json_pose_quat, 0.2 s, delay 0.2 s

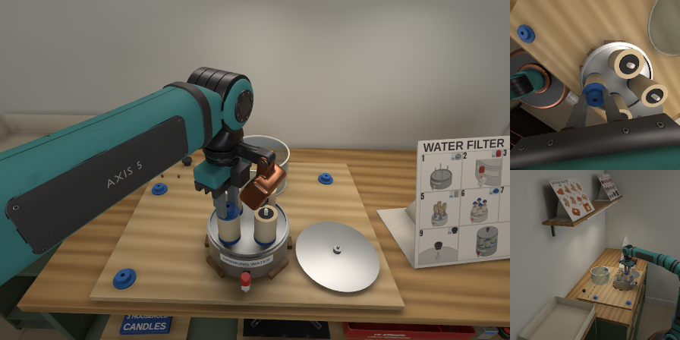R 449 -362 189, 0 1 -100, 71 -71 0, 28. Camera 65 -326 573, 77 -19 -61, -23 -97 1
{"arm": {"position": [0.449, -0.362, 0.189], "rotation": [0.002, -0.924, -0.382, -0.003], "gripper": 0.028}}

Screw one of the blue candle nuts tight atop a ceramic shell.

{"arm": {"position": [0.449, -0.363, 0.189], "rotation": [0.001, -0.987, 0.158, -0.002], "gripper": 0.018}}
